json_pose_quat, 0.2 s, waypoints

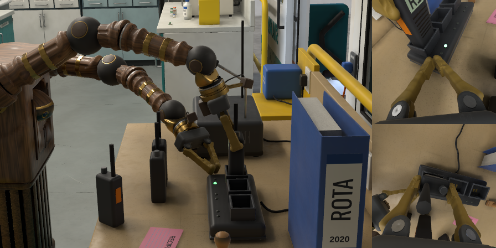R 677 -308 150, 37 0 -93, -1 -100 0, 55. L 627 -257 56, 50 -71 -49, -82 -58 1, 0. Camera 575 -1701 640, -1 95 -31, 100 0 -2
{"right": {"position": [0.677, -0.308, 0.150], "rotation": [0.001, 0.982, -0.003, 0.189], "gripper": 0.055}, "left": {"position": [0.627, -0.257, 0.056], "rotation": [0.234, 0.768, -0.395, 0.446], "gripper": 0.000}}

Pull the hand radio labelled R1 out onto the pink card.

{"right": {"position": [0.679, -0.308, 0.159], "rotation": [0.001, 0.982, -0.004, 0.188], "gripper": 0.045}, "left": {"position": [0.626, -0.257, 0.048], "rotation": [0.232, 0.771, -0.397, 0.441]}}
